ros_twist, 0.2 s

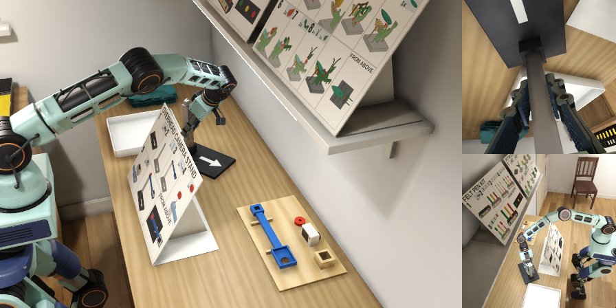R 552 355 871, -32 43 -85, -80 -59 0, 24. Base. Camera 225 -1049 1788, 27 77 -58, 95 -32 0

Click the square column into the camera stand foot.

twist: {linear: {x: -0.004, y: 0.000, z: -0.005}, angular: {x: 0.00, y: 0.00, z: 0.00}}
gripper: {position: 0.054}
cmd_vel: {linear: {x: 0.000, y: 0.000}, angular: {z: 0.00}}
